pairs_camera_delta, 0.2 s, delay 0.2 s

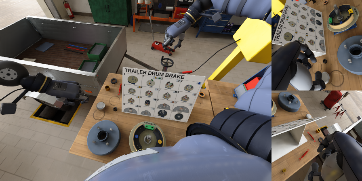R 185 -215 533, 0 56 83, -96 24 -17, 15, tips 17 26 107, 17 68 108, 6 44 75, -10 41 66, -21 39 59. L -253 60 450, 0 56 83, -99 13 -9, 13, tips 18 -27 106, 17 -66 108, 6 -43 74, -10 -40 66, -22 -39 60. Base. Head -19 56. Camera 1499, 0 -56 -83

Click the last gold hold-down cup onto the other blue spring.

R: position x=+0 y=+17 z=+26 rotation rx=+0.0 ry=+0.0 rz=+0.0 grip=+1 thumb thumb_x=+0 thumb_y=+0 thumb_z=+0 index index_x=+0 index_y=+0 index_z=+0 middle middle_x=+0 middle_y=+0 middle_z=+0 ring ring_x=+0 ring_y=+0 ring_z=-1 little little_x=-1 little_y=+0 little_z=+0 | L: position x=+0 y=+0 z=+0 grip=+1 thumb thumb_x=+0 thumb_y=-1 thumb_z=+0 index index_x=+0 index_y=+0 index_z=+0 middle middle_x=+0 middle_y=+0 middle_z=+0 little little_x=+0 little_y=+0 little_z=+0 | base forward=+0 left=+0 turn_left=+0.0 | head pan=+0.1 tilt=+0.0
